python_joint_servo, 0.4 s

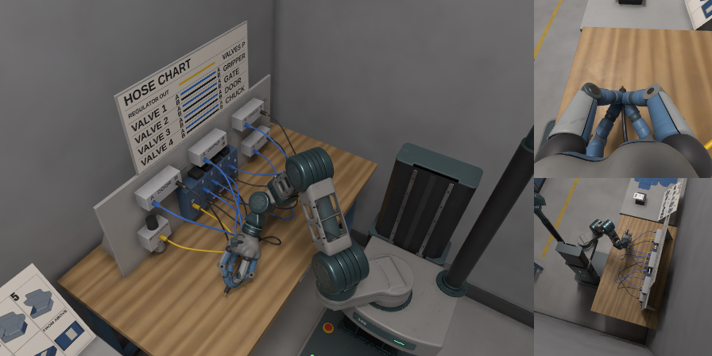R joints 43 75 33 123 -52 38 43, 277 -407 71, 73 3 -68, -45 -73 -51, 5, tips 0 -10 153, 8 0 152, 0 14 155, -14 0 155. Torso joints 581. Base. Camera 788 41 1146, -62 -39 -69, -54 84 1
arm.servo_j([0.751, 1.314, 0.583, 2.152, -0.916, 0.657, 0.743])
arm.gripper.move(0.005)
arm.move_thumb(0.000, -0.010, 0.153)
arm.move_index(0.008, 0.000, 0.152)
arm.move_middle(0.000, 0.014, 0.155)
arm.move_ring(-0.014, 0.000, 0.155)
torso.move(0.581)
base.move(0.000, 0.000, 0.000)

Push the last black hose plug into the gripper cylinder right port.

arm.servo_j([0.674, 1.556, 0.451, 2.324, -0.887, 0.685, 0.652])
arm.gripper.move(0.000)
arm.move_thumb(0.000, -0.001, 0.147)
arm.move_index(-0.006, 0.000, 0.143)
arm.move_middle(0.000, -0.007, 0.142)
arm.move_ring(0.008, 0.000, 0.142)
